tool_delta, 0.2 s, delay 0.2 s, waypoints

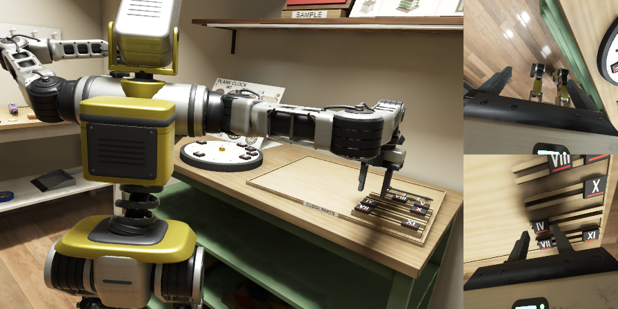R 404 317 822, 0 100 0, 78 0 -63, 47. L -359 217 1107, 0 100 0, 100 0 0, 110. Base. Camera 388, 2 29 96, 100 -8 0

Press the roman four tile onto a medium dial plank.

R500500508 L500501499 B500500500
